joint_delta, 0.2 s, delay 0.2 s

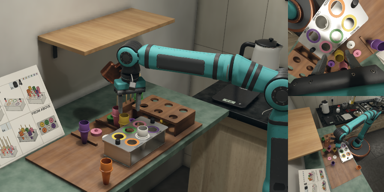R joints -35 1 90 0 89 49, 562 344 1041, 0 0 -100, 26 97 0, 58. Camera -778 1282 1885, 72 -54 -43, -58 -81 4

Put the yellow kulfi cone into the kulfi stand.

R523525492502479359500
